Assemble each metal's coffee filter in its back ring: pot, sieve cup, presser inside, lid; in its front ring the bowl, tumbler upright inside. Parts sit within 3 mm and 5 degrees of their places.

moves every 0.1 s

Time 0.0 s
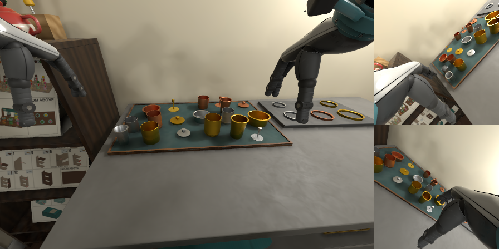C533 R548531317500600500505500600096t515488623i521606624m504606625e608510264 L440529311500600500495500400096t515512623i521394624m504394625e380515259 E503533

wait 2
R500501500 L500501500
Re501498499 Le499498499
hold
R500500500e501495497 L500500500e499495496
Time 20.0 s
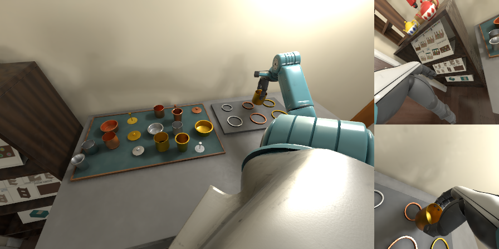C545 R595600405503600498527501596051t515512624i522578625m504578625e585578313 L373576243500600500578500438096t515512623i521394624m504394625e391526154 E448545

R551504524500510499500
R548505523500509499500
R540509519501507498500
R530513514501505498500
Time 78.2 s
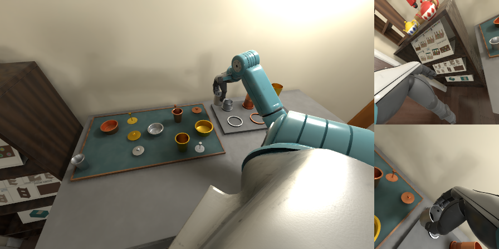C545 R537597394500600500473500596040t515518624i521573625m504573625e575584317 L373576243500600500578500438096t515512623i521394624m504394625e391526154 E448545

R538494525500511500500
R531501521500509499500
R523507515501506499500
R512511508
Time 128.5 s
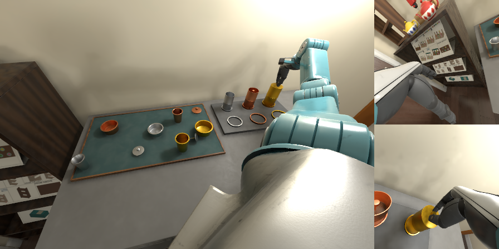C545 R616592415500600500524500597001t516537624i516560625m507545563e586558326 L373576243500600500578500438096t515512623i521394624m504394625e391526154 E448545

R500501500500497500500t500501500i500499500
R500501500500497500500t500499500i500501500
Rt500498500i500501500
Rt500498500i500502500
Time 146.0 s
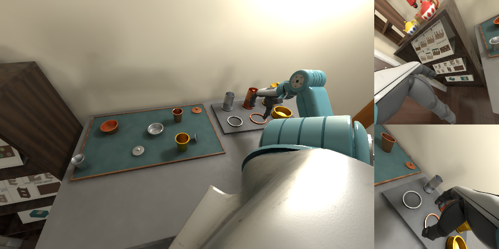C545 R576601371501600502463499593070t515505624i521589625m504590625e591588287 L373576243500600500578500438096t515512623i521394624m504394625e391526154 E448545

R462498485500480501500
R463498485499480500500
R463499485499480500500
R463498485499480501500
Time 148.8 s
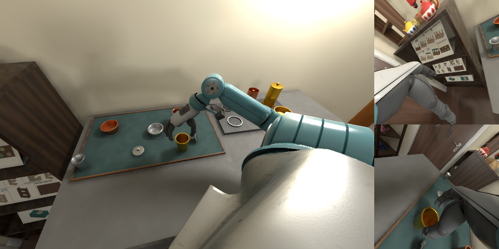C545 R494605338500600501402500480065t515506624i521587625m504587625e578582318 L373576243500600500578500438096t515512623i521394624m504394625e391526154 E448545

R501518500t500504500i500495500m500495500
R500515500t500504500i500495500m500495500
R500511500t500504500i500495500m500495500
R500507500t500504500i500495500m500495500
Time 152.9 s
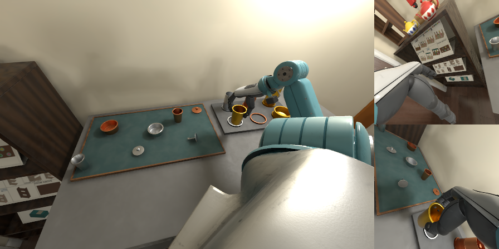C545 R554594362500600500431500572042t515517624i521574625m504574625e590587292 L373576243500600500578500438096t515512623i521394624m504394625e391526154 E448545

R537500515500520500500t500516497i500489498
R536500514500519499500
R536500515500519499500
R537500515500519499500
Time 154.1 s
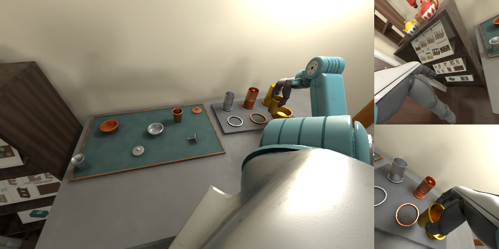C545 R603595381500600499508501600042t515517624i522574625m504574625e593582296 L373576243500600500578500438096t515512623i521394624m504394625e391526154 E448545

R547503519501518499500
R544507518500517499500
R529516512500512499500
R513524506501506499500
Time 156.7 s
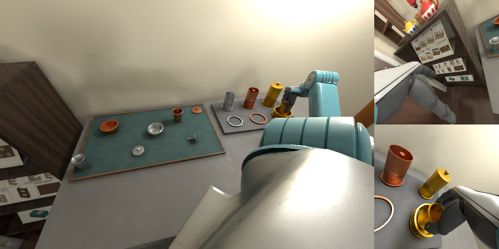C545 R620609388501600500529500596043t515516625i521574625m504574625e592581300 L373576243500600500578500438096t515512623i521394624m504394625e391526154 E448545

Rt500499500i500502500m500502500
Rt500499500i500502500m500502500
Rt500498500i500503500m500503500
Rt500492500i500508500m500509500
Rt500488500i500514500m500514500
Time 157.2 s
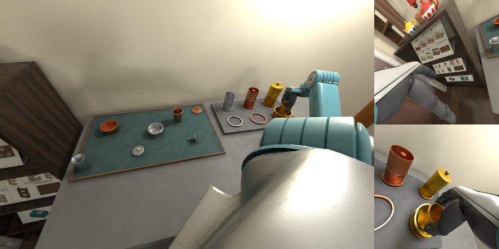C545 R620609388500600500529500596052t515512625i521579625m504579626e592581300 L373576243500600500578500438096t515512623i521394624m504394625e391526154 E448545

Rt500489500i500513500m500513500
R499499500
R499495500
R500491500
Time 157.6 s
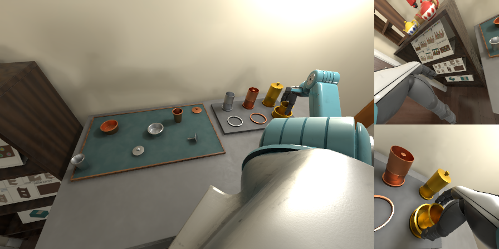C545 R620609388500600500529500596075t515502625i522592625m503592626e592581300 L373576243500600500578500438096t515512623i521394624m504394625e391526154 E448545

R500485500m501501500
R500480500
R500480500
R501484500
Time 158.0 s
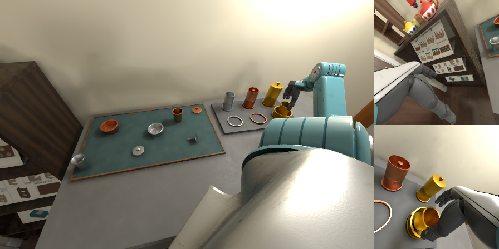C545 R620602388500600500529500596076t515501625i522592625m504592626e593578301 L373576243500600500578500438096t515512623i521394624m504394625e391526154 E448545

R501491500
R500497500
hold
hold
R500500500
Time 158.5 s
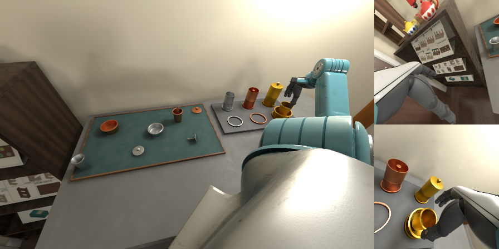C545 R620599388500600500529500596076t515501625i522592625m504592626e594578302 L373576243500600500578500438096t515512623i521394624m504394625e391526154 E448545

R500497500e499497501 L500496500e500503500
R500491500e499492501 L501489500e500503499
R500484499e500486501 L501483499e501499499
R501478499e500482502 L501478499e502494500
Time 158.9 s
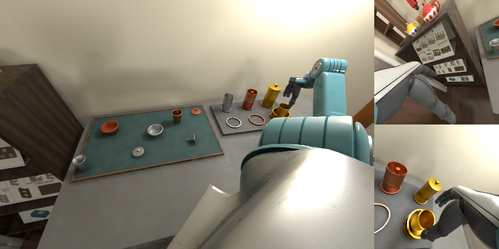C545 R621601399500600500528500596076t515501625i522592625m504592626e595580313 L376577252500600500579500438096t515512623i521394624m504394625e394532163 E448545

R500473500e501479503 L500473500e502491501
R500473501e501479503 L500473500e502490501
R500478500e501481501 L500478500e503489501
R500480500e500481501 L500480500e503488501
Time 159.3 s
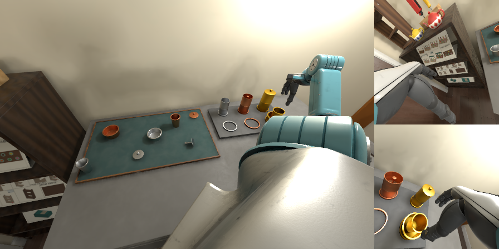C545 R617599394500600500528500596076t515501625i522592625m504592626e592580309 L372575247500600500579500438096t515512623i521394624m504394625e391536159 E448545

R500480500e500480500 L500480500e503486501
R500477500e500479501 L500477500e503485501
R500477500e500479501 L500478500e503485501
R500478500e500479501 L500479500e503486501
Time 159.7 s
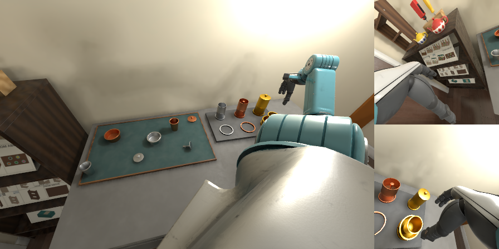C545 R614599396500600500528500596076t515501625i522592625m504592626e588580310 L368575249500600500579500438096t515512623i521394624m504394625e388539161 E448545

R500479500e500479501 L499479501e503486501
R500479500e500479501 L500479501e503486502
R500478500e500479501 L500479500e503487502
R500479500e499480501 L500479500e503489502
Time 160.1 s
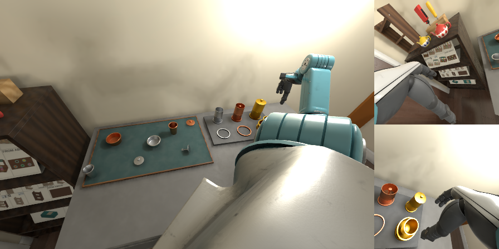C545 R617594402500600500528500596076t515501625i522592625m504592626e592576316 L372570254500600500579500439096t515512623i521394624m504394625e394538166 E448545

R499481500e498481501 L499481500e503490502
R499485500e497483500 L499486501e503492502
R500491500e497490501 L500493501e502500503
Re498497502 Le501505502
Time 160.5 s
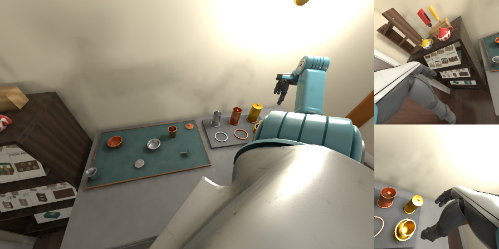C545 R608601398501600500529500596076t515501625i522592625m504592626e580583314 L361578254500600500578500437096t515512623i521394624m504394625e383548167 E448545

hold
hold
R500499500
hold
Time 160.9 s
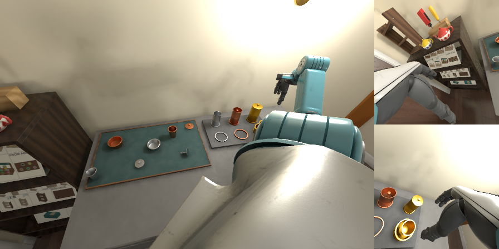C545 R608601398500600500529500596076t515501625i522592625m504592626e580583314 L361578254500600500578500437096t515512623i521394624m504394625e383550168 E448545

hold
Rt500499500i499503500m500494499
Rt500495500i497507500m500477491
R500500500t500490499i495511499m501456470
Rt500489498i495510498m502459455
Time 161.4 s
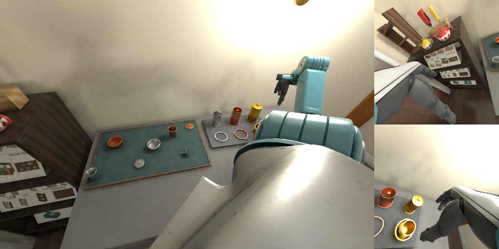C545 R608601398500600500529500596074t515498625i520597625m504577621e580583314 L361578254500600500578500437096t515512623i521394624m504394625e383549168 E448545

Rt500492499i497507499m502476463
Rt500495499
Ri499501500m500498493
Rm500500495
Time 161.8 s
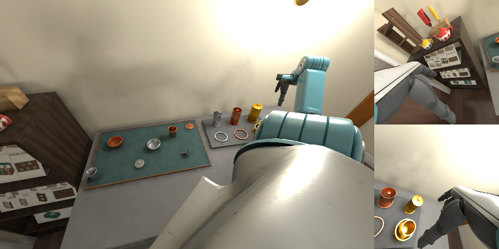C544 R607604404500600500528500596072t515488623i516606623m506543578e580586320 L362581258500600500579500438096t515512623i521394624m504394625e385552172 E448545

hold
R499500500t500507501i500497501
R493503498499500499500t500513502i500492502
R485506495499499498500t500516501i500489501
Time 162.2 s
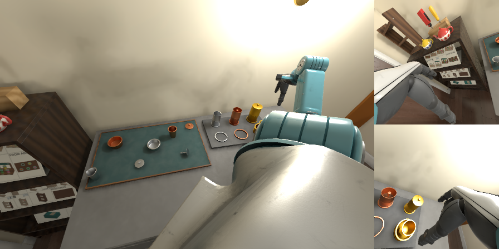C544 R606605404501600500528500596064t515494624i515602625m506544575e580587319 L362581258500600500579500438096t515512623i521394624m504394625e385552172 E448545

R475510493499499497500t500513500i500487500
R465514490499499495500t500511500i500489500
R456518488499498493500t500512500i500488500
R451520486499498492500t500515500i500487500
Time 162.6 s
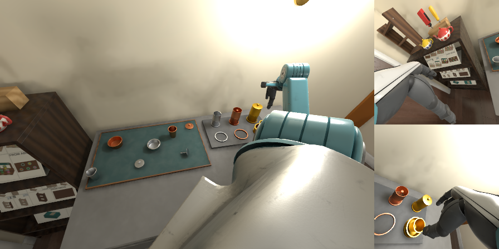C544 R593610400508600498526499597040t515510625i515587625m506544575e576595314 L362581258500600500579500438096t515512623i521394624m504394625e384552172 E448545

R449521485498498491500t500513500i500488500
R448522485498498490500t500510500i500488500
R447522485498498490500t500499500i500498500
R447522485497497490500t500505499i500493499m500500498
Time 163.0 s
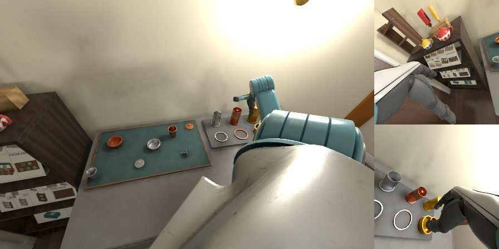C544 R572619394523597497523498597021t515522625i515573625m506543574e570603307 L362581258500600500579500438096t515512623i521394624m504394625e385552172 E448545

R448521485497497489500t500501500i500496500m500500499
R448522486497497489500t500503499
R447522486498498489500t501509498i501491498m500500498
R447522485498498489500t500501500i500499500m500500501
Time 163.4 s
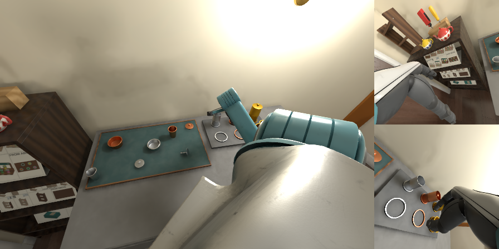C544 R551628388539592495519498598015t515526624i516568625m506543573e562607307 L362581258500600500579500438096t515512623i521394624m504394625e384552172 E448545

R448522485497497488500t500505499i500495499m500500499
R448522485497497488500t499496501i499504501m500500502
R448522485498497489500
R447523485498497489500e465505507
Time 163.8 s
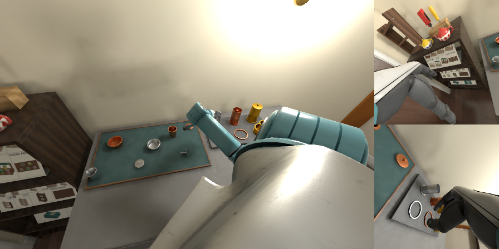C544 R530637381554584494515498599014t515526624i515568625m506543574e550610309 L362581258500600500579500438096t515512623i521394624m504394625e384552172 E448545

R447523485497497489500
R448522485497498489500
R448522484498498490500
R448522484498498490500
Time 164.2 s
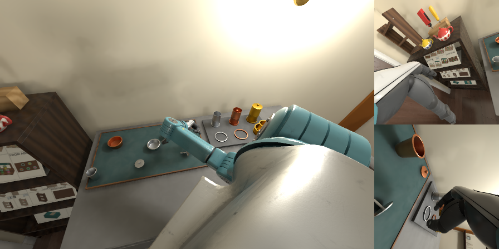C544 R508646375567574493512499599016t515525624i515569625m506543574e532612311 L362581258500600500579500438096t515512623i521394624m504394625e385552172 E448545

R448522485498497491500
R450522486498497492500
R456521487499498493500
R464520489499499494500
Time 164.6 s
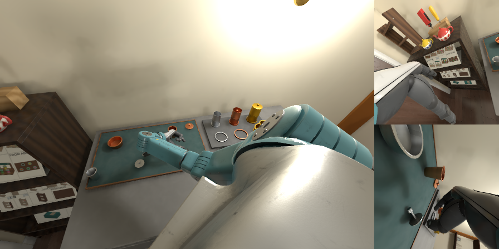C544 R488655369576564494509500600016t515525624i515569625m506543574e510609310 L362581258500600500579500438096t515512623i521394624m504394625e385552172 E448545

R476518492499499496500
R488515496499499498500
R496510499 L500500500
hold
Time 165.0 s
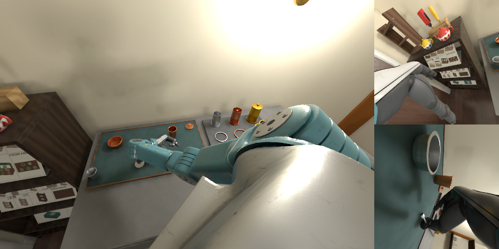C544 R482660367579560494508500600016t515525624i515569625m506543574e500604310 L362581258500600500579500438096t515512623i521394624m504394625e385552172 E448545

hold
hold
R504503499
R508507499
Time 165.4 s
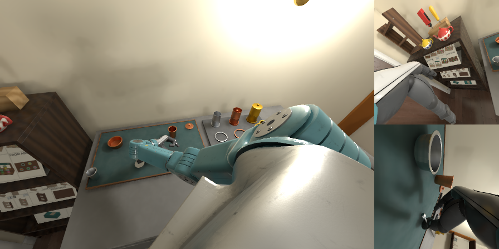C544 R483662367579561494508500600016t515525624i515569625m506543574e501605310 L362581258500600500579500438096t515512623i521394624m504394625e385552172 E448545

R512510500
R514511500
R514511499
R513510499
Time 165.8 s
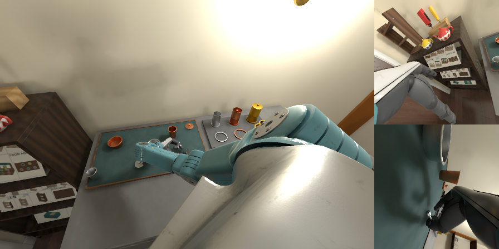C544 R488666366579561494508500600016t515525624i515569625m506543574e505607309 L362581258500600500579500438096t515512623i521394624m504394625e385552172 E448545

R510508500
R507506500
hold
hold
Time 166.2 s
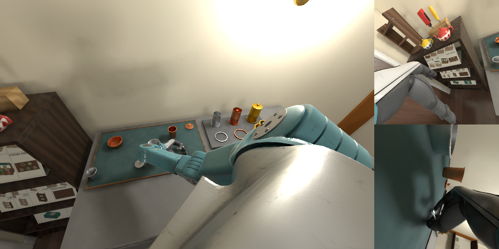C544 R491668366579561494508500600016t515525624i515569625m506543574e507608309 L362581258500600500579500438096t515512623i521394624m504394625e385552172 E448545

R500500500
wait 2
Rt500505500i500496500
hold
Ri500496500
Rt500504500i500495500
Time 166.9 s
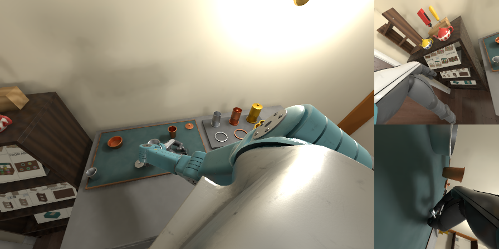C544 R491668366579561494508500600010t515529624i515566625m506543574e507608309 L362581258500600500579500438096t515512623i521394624m504394625e385552172 E448545

Rt500503500
Rt500503500i500495500
Rt500503500i501495500
Rt500503500i501495500
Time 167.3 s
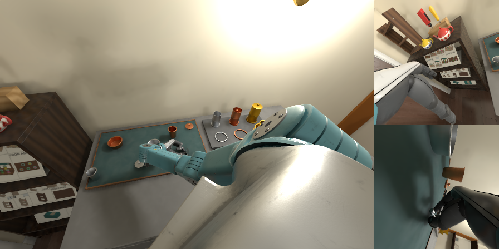C544 R491668366579561494508500600003t515533624i516560625m506543574e507608309 L362581258500600500579500438096t515512623i521394624m504394625e385552172 E448545

Rt500503500i501495500
Rt500504500i500495500
Ri500495500
Rt500504500i501495500
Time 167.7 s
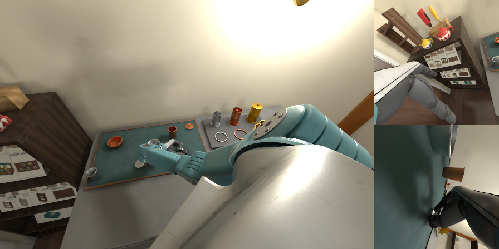C544 R491668366579561494508500600000t515537624i516554626m506543574e507608309 L362581258500600500579500438096t515512623i521394624m504394625e385552172 E448545

Rt500504500
Rt500502499i501496498
Rt501507497i501491496m500500498
Rt501512495i502486494m500500497
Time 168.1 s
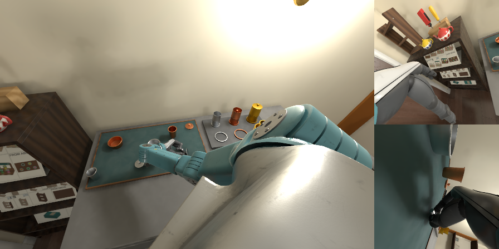C544 R491668366579561494508500600000t515538624i517550625m506543573e507608309 L362581258500600500579500438096t515512623i521394624m504394625e385552172 E448545

R500498500t501509497i501492497m500500497
R500495500t500503499i500498499m500500497
R501491500m500500497
R500487500m500500497
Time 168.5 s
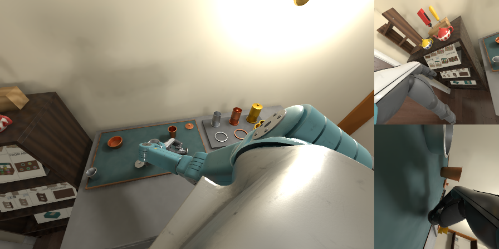C544 R491665366579561494508500600000t515541623i517548624m506544569e508608309 L362581258500600500579500438096t515512623i521394624m504394625e385552172 E448545

R500483500t500496502i499503502m500500505
R500481500t501501500i500500501m500500504
R501483500500500500500t501504499i501497499m500501500
R500487500t501507498i501493497m500500497
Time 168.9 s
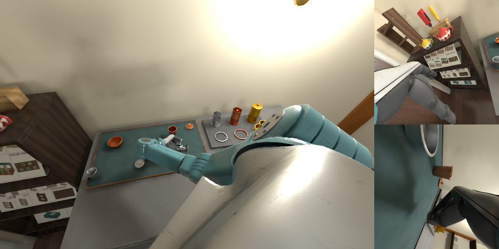C544 R491658366579561494507500600000t515540623i517549625m506544571e511610309 L362581258500600500579500438096t515512623i521394624m504394625e385552172 E448545

R500492500m500500497
R500496500m500500497
Rm500500497
Ri501494498m500500497
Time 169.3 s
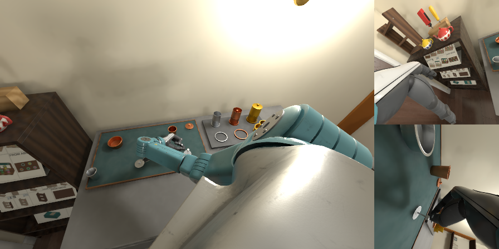C544 R491657366579561494508500600000t515540624i517550625m506544567e512610309 L362581258500600500579500438096t515512623i521394624m504394625e385552172 E448545

Rt501508497i501492497m500500497
Rt502510497i502490496m500500497
Rt502511496i502488495
R500498500500499501500t502508497i502491496
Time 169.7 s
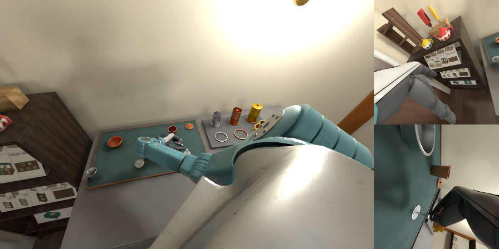C544 R491657366579561494508500600000t514540624i517550625m506544564e512610309 L362581258500600500579500438096t515512623i521394624m504394625e385552172 E448545

R500495500499498503500t501499499i500502499m500500504
R502494500499496507500t501488501i499515501m500500508
R502493500498495510500t500484501i498518501m500500509
R503493499497493512500t500486501i498516501
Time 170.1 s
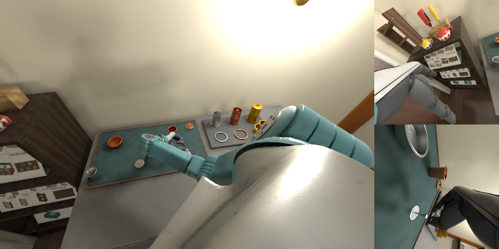C544 R491654366572569497501503600010t515529624i516564626m506544572e518612307 L362581258500600500579500438096t515512623i521394624m504394625e385552172 E448545

R503493500497492514500
R505494500497492515500m500500501
R505494500497491516500e533504495
R506494499497491517500
